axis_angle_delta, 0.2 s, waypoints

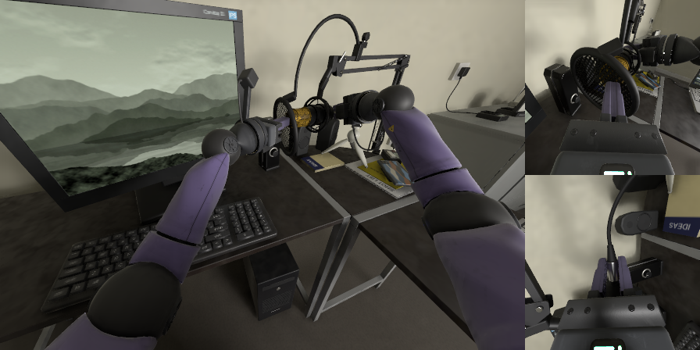R 596 -399 229, 93 -13 -33, -34 -4 -94, 16. L 542 -205 236, 51 -86 1, -86 -51 0, 0. Camera 173 -31 367, 78 -26 -57, -32 -95 0

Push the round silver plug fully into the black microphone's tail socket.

right position: -0.1 0.6 0.1; rotation: -0.94 -0.07 -0.34 0.5; gripper: 0.0
left position: 0.0 -0.4 0.0; rotation: 0.79 0.58 -0.19 0.1; gripper: 0.1
